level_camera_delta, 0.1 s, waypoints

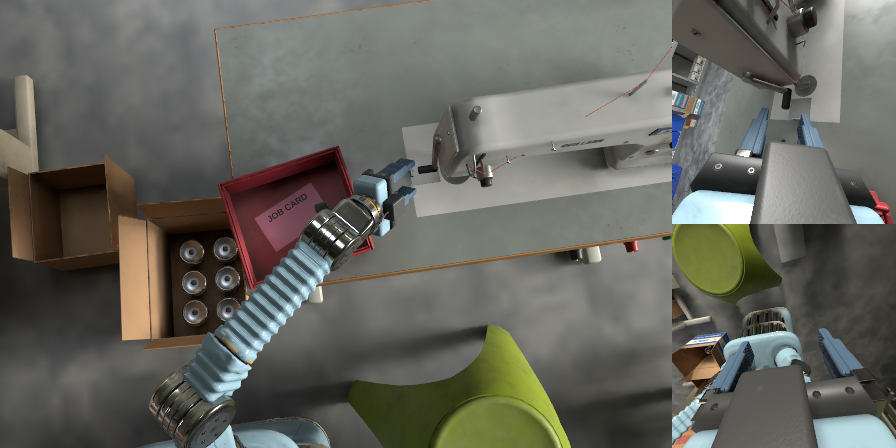R 207 1011 -601, 0 100 0, 14 0 -99, 94. L 120 1084 277, 58 58 57, 11 64 -76, 43. Camera 1962, 0 98 18, 100 0 0

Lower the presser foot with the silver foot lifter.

R500500499500500500500 L482469473500500500511
